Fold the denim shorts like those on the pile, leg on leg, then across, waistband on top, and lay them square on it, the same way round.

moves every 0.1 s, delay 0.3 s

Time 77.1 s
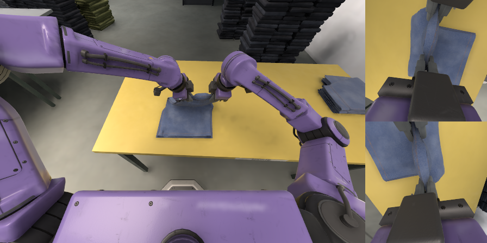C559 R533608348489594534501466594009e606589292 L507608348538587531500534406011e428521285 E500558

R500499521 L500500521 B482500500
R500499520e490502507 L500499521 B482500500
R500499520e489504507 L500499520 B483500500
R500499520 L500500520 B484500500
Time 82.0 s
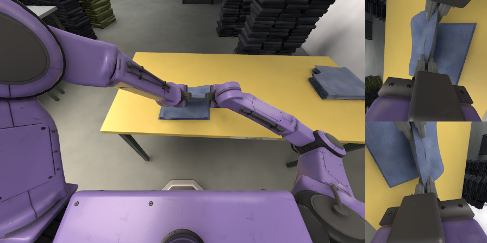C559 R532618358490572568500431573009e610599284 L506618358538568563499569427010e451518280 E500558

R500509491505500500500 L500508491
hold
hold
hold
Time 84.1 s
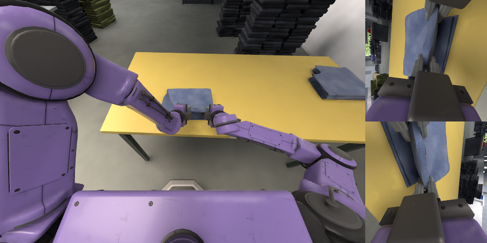C559 R532629347490561578500421562012e616603275 L506629347537557573500579438019e456523284 E500558

hold
R500500498499500500500 L500500498499500500503
R500501495497500500500 L500501494497500500500
R500501489494500500503e500501500 L500501489494500500500
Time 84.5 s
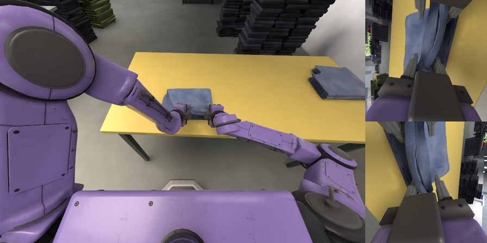C559 R532629347490561578500421562044e616603275 L506629347537557573500579438042e456522284 E500558

R500501484491500500500 L500502483491500500500
R500501479488500500500 L499501479488500500504
R500500476486500500500 L499500475486500500500
R499498473484500500504 L500498473484501500500
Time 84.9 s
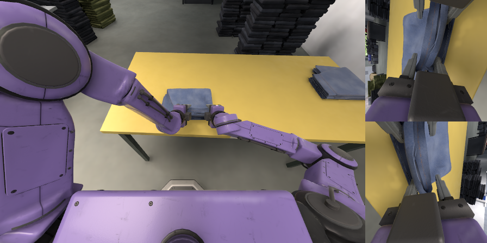C559 R532629346490564576500423564047e616603274 L506629346537560571500577436045e455522284 E500558

R499495472483500500500e499494506 L500495472483500500500
R499491472483500500503 L500491473483500500505
R499487472483500500500 L500487473483500500500
R500482474484500500500 L500482473484500500500
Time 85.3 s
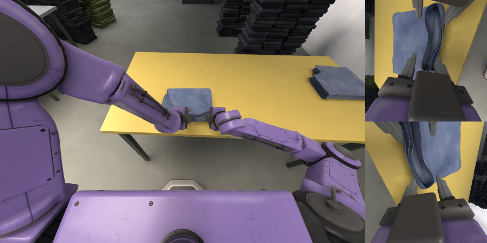C559 R532629337490576564500436577051e616601275 L506629337538571559500564423049e452518280 E500558

R500479476485500500500 L500479475485500500500
R500481481489500500500 L499481481489500500500
R500488488493500500500 L499488489
hold
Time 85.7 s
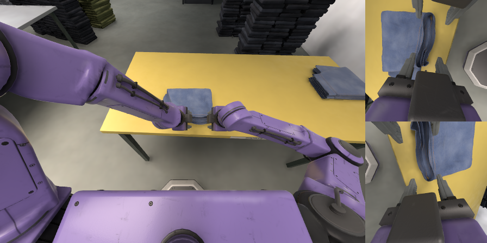C559 R532624327489587548501452588054e616597278 L506624327538581544500548412054e450512272 E500558

hold
hold
L500500500
R499499502499500500503e499503501 L499499501498500502503
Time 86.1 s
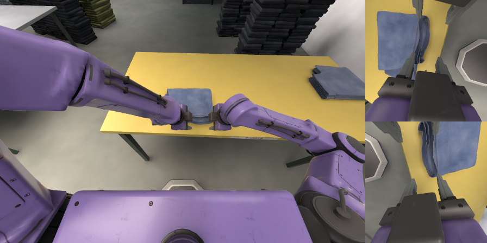C559 R532620323489591541500459591054e616593280 L506620324538584538500541409054e451508264 E500558

R498497505496500502500e496503503 L497498504496500504500
R497495508494500503504 L494495508494500506500
R497493510492499505500 L492494511492499508500
R496492512491499506500 L490492512491499510503
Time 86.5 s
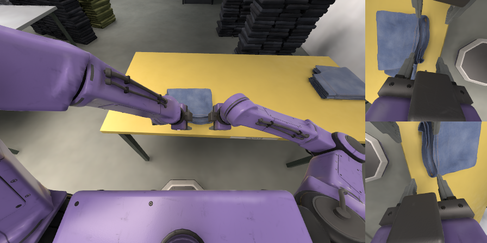C559 R532620324489591540500459591054e616593281 L506620324537585538500541409057e451508264 E500558

R496491513489499507500 L488491513489499511500e522505494
R497492511491500506500 L490492511491499510500e508504503
R498494507 L493495508e491501512
R498497503498500501503 L496499503498499503500e480499516
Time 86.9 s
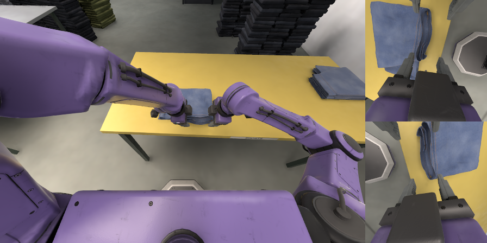C559 R531618327484594531502469595058e614593282 L503618327528592529497531405060e459508259 E500558

Le474499518
Le472500518
Le472502518
Le472504518
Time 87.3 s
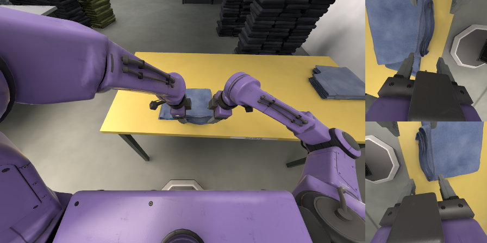C559 R530616329480595524503476597061e613592284 L501617330521595523496524403060e458509262 E500558

Le472505519
Le471507520
Le471509521
R499500502498500501500 L499499502498500502503e472512522
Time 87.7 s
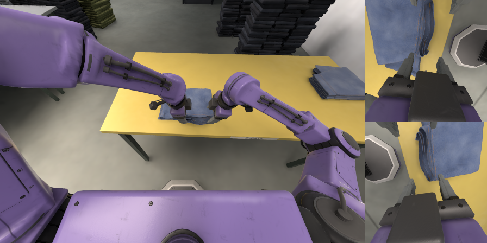C559 R530616329480595524503476597061e613592284 L501617330521595523496524403060e449509268 E500558

R498497507494499503500 L494496508495499506500e478515523
R496496512490499506503 L490495513491499510500e489516523
R496497515488499507500 L486497516488498513500
R495500516487499508503 L486501516487498514504
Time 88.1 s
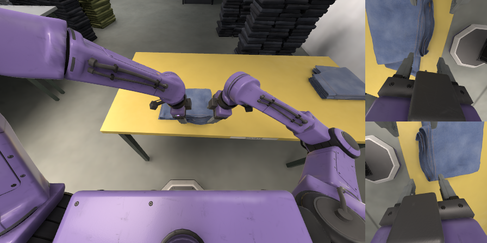C559 R530616330480595523503477597061e613592284 L501617330520596522496523403063e439512275 E500558

R496502516487499508500 L486503515487498514500
R495502515487499508500 L486502515487499513500
R495502515487499507500 L486502514488499513500
R495502514488499507503 L487501514488499512503
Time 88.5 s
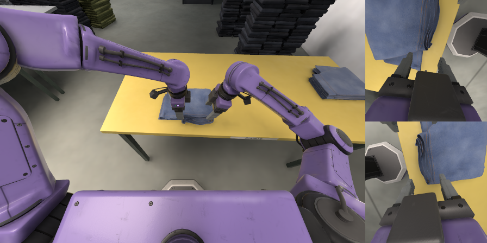C559 R528616335472595509503491600067e610592287 L496616335505599509495509400067e437518283 E500558

R496502513489500507500 L488502513489499511500
R497502511491500506500 L490501512490499510500
R497501510492500505500 L491501510492499509500
R497501508494499504500 L493500508494499508500
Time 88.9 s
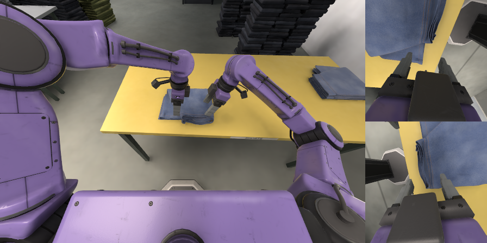C559 R527616340463593494501507600070e607593290 L491617340490599494497493400070e443524289 E500558

R498500505
R499500502498500501500
L499500500
hold
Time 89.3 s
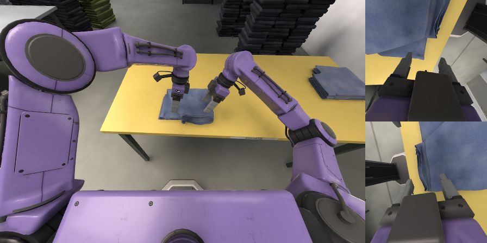C559 R526617343458590485500516599070e603593293 L488617343480597484499483401070e448530293 E500558

hold
B502500500
B512500500
B527500500
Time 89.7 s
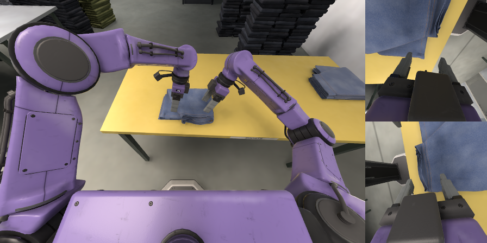C559 R526617344458589484500518598070e603593293 L488617344479596483499483401070e449531294 E500558

B543500500
B553500500
B559500500
B559500500
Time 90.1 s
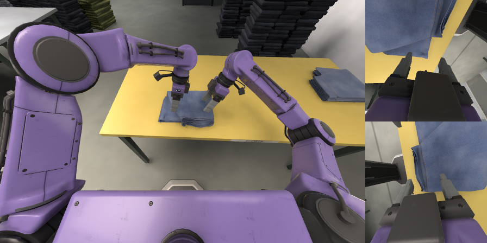C559 R526616344458589485500517599070e603593295 L488616345479596484499484401070e449531296 E500558

B554500500
B544500500
B530500500
B514500500
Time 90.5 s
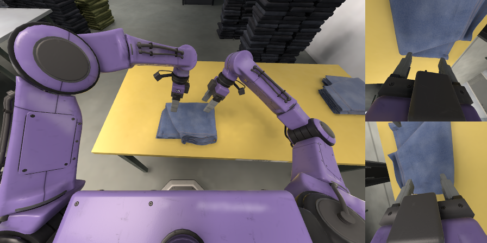C559 R526617343458589484500518598070e603593290 L488617344479596483499483401070e449531291 E500558

hold
hold
hold
hold
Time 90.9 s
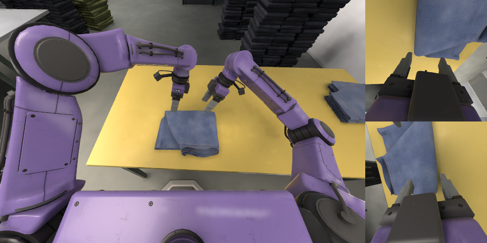C559 R526617343458589484500518598070e603593292 L488617343479596483499482402070e449531293 E500558

hold
hold
hold
hold
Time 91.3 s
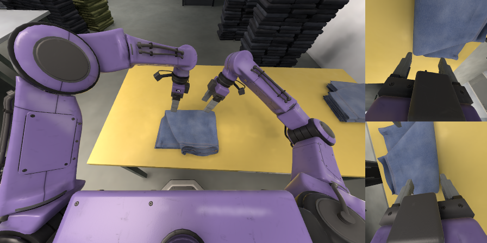C559 R526617344458589484500517598070e603593293 L488617344479596483499483401070e449531294 E500558

hold
R500503501500500500503 L500504501500500500503
R500506501 L500507501
R500510501 L500510502
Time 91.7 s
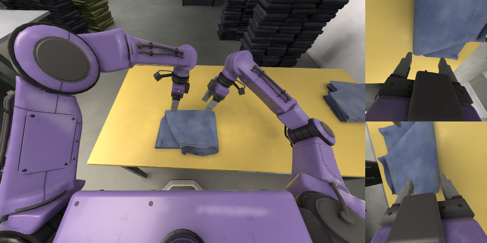C559 R526617344458589484500517598070e603593293 L488617344479596483499483401070e449531294 E500558

R500512501501500500500 L500512502
R500514502 L500514503501500500500
R500514502501500500503 L500516503501500500503
R500515502501500500500 L500516503
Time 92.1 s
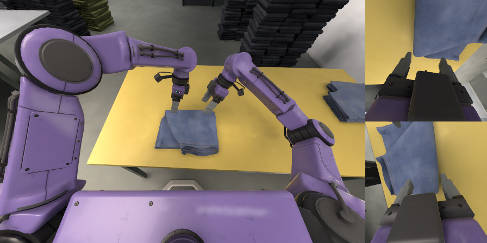C559 R526619344458589484500518598073e603594293 L488619344479596483499483401073e450532295 E500558

R500516502e498511497 L500518503
R500518502 L500518502
R500519501 L500519501501500500500
R500518500 L500519500
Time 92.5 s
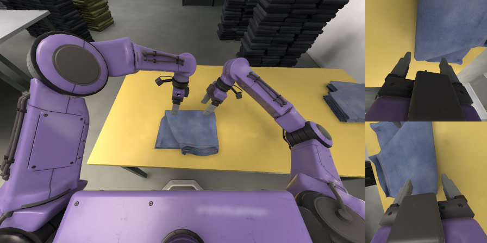C559 R526624345458589485500516599076e603596292 L488625345479596484500484401076e450535296 E500558

R500518499 L500518500
R500517500 L500517500
R500517500 L500517500
R500516500e498510496 L500516500
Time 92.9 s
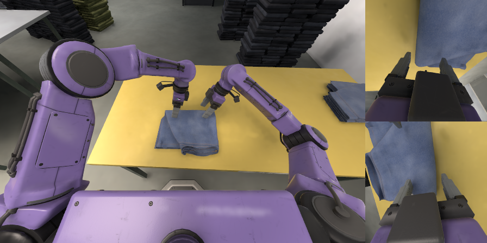C559 R526630345458589486500516599076e602599291 L488631346479597485500484401076e451538298 E500558

R500515500 L500514500
R500513500 L500513500
R500511500 L500511500
hold
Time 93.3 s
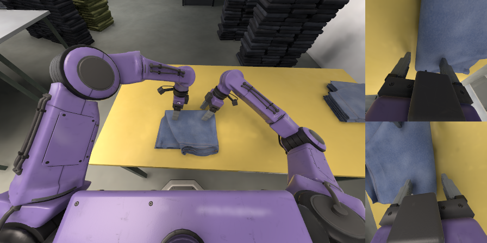C559 R526636345458589486500516599076e602602290 L488637346479597485500484401076e452541299 E500558

hold
hold
hold
hold
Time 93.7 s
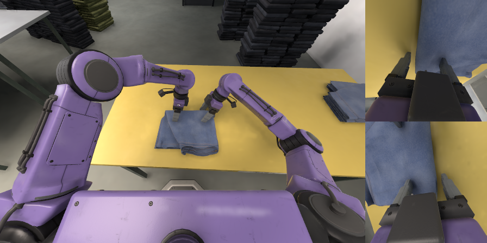C559 R526640345458589486500516599077e602604289 L488640346479597485500484401076e453543300 E500558

R500502499500500500497 L500502499499500500497
R500502499499500500491 L500502498499500500491
R500502498 L500502497498500500500
R499502497498500500492 L500502497498500500492
R499502496497500500500 L500502496497500500500
R500501496497500500491 L500501495497500500492
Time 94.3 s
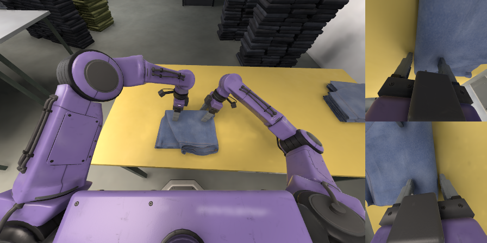C559 R526640345458589486500516599068e602604289 L488640346479597485500484401067e453543300 E500558

R500502495496500500490 L500502494496500500500
R500501495496500500493 L499501495496500500492
R500501495496500500500 L499502495496500500500
R500501495496500500492 L499501495495500500493
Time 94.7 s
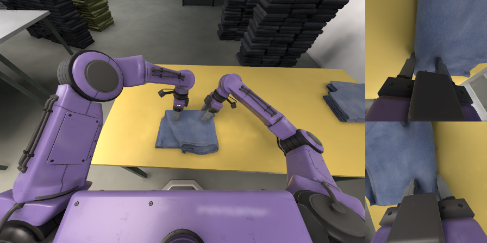C559 R526640344457589484500518598052e602604289 L488640345479596482500482402053e453543301 E500558

R500502495495500500500 L500502495495500500500
R500502495494500499492 L500501495494500500491
R500502495493500499500 L500502495493500500500
R500502496493499500492 L499501495492500501493
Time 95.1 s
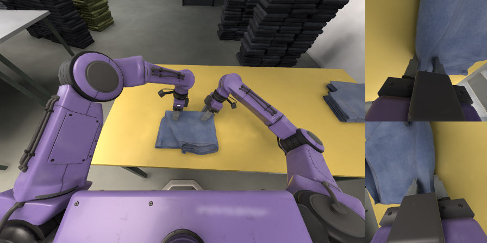C559 R526640342457588480500523597039e602603289 L488640343479595478500477403039e452544301 E500558

R500502496492500500500 L499501495491500501500
R501503496491500500490e494501504 L499501495491500501490
R501503494491500499490 L499502494492500500490
R501505494493500499490 L499504494493500500490
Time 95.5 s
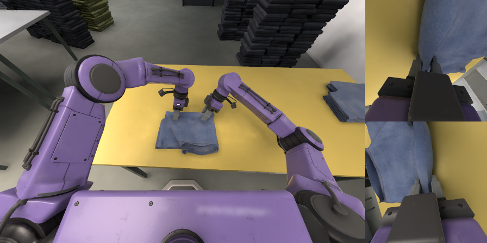C559 R525639341457586473500530595027e601602291 L488640342480593471500470405027e453547302 E500558

R501505495495500499490 L499504495495500500490
R501506496498500500491 L499504497497500501492
R501505498499499500491 L499503498499500501492
R501505499500499499491 L499503499500500501492
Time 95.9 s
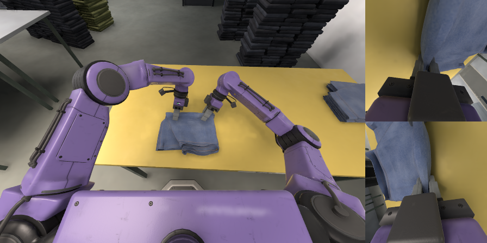C559 R525639339457583465500539592019e599602292 L488640340480590462500461408017e453551304 E500558

hold
R501506499500500499500
hold
hold
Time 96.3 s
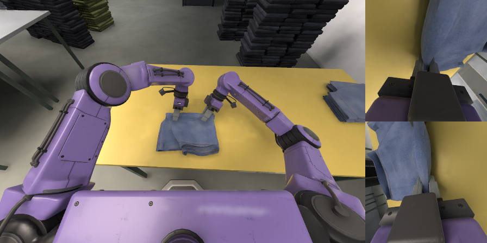C559 R525639339457582463500541591018e599602293 L488640340479589460500459409016e453552304 E500558

hold
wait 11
R501499499 L499497499
R501492499 L499489498
R501485499 L499481498
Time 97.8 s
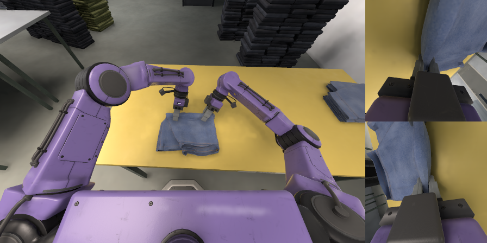C559 R525639339457583464500540591018e600602292 L488640340480589460500459409016e453552304 E500558

R500478499e502491503 L499476498
R500472498e502489503 L499471497
R500470496 L499469495
R501467494499500500500 L499467493499500500500
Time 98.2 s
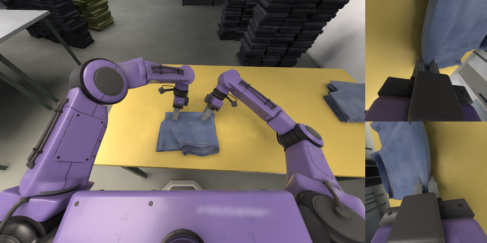C559 R525637338457583463500541591016e600600292 L488637339479589460500459409015e453549303 E500558

R501466492 L499466491
R500463490e506482502 L499464490
R500462488499500500500e505484502 L499462488
R500462486 L500461486499500500500
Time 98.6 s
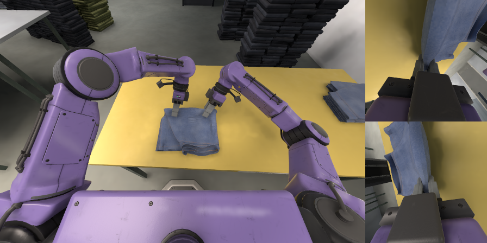C559 R526626337457583463500541591016e601596293 L488626337479589460500459409015e451543300 E500558

R500462484498500500500 L499461484
R500462482 L499461483e491478486
R500462481 L499462481e491478485
R500462480 L499463480499500501500e492479484
